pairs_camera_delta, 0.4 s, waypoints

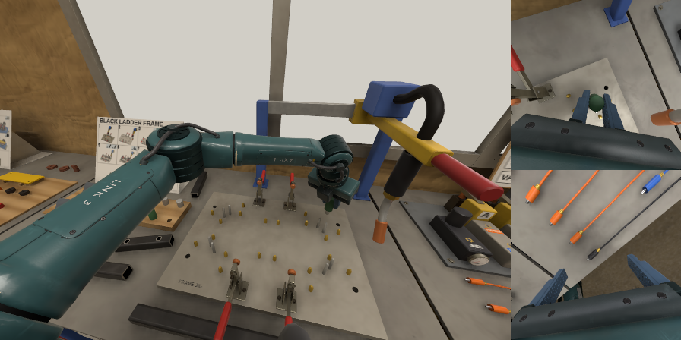R 517 342 193, 0 84 55, 76 36 -55, 110. L 224 93 504, 31 61 73, 69 38 -61, 23. Base. Camera 465, 0 -84 -54

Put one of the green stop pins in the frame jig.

R: position x=+0 y=+0 z=+0 | L: position x=+45 y=+34 z=+21 rotation rx=+0.2 ry=+3.9 rz=+2.5 grip=-10 | base forward=+0 left=+0 turn_left=+0.0
